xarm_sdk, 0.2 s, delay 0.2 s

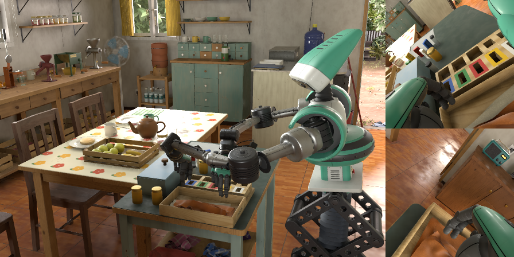R 369 228 897, 1 -1 -100, -5 100 -1, 38, tips 15 20 124, 24 73 126, 6 74 125, -10 40 66, -22 39 59. L 546 219 914, -1 -1 -100, -9 100 -1, 41, tips 15 -19 124, 23 -75 125, 6 -75 125, -10 -40 66, -21 -39 60. Base. Camera -79 1595 1594, 38 -88 -29, -92 -39 -2
right.set_servo_cartesian([369.2, 227.5, 897.5, -179.4, 0.4, -177.2])
right.set_gripper_position(341)
right.move_thumb(14.7, 19.9, 124.4)
right.move_index(24.1, 72.9, 125.9)
right.move_middle(6.5, 73.7, 125.5)
right.move_ring(-9.8, 40.2, 66.1)
right.move_little(-21.7, 39.3, 59.0)
left.set_servo_cartesian([545.6, 219.4, 914.1, -179.4, -0.6, -174.9])
left.set_gripper_position(365)
left.move_thumb(15.2, -19.0, 124.2)
left.move_index(23.3, -75.0, 125.0)
left.move_middle(6.4, -75.3, 125.0)
left.move_ring(-9.9, -40.2, 66.4)
left.move_little(-20.8, -38.8, 59.7)
base.move(0.0, 0.0, 0.0)

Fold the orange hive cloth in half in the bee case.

right.set_servo_cartesian([382.5, 251.2, 860.2, -179.6, 0.6, -177.3])
right.set_gripper_position(329)
right.move_thumb(14.7, 20.7, 124.4)
right.move_index(24.1, 72.8, 125.9)
right.move_middle(6.5, 73.0, 125.5)
right.move_ring(-9.9, 40.1, 65.5)
right.move_little(-21.2, 39.6, 58.3)
left.set_servo_cartesian([551.2, 219.5, 913.9, -179.4, -0.6, -174.7])
left.set_gripper_position(369)
left.move_thumb(15.3, -18.1, 124.0)
left.move_index(23.3, -75.1, 125.0)
left.move_middle(6.3, -75.4, 124.7)
left.move_ring(-10.0, -41.0, 66.0)
left.move_little(-20.5, -38.9, 59.7)
base.move(0.0, -0.1, 0.0)
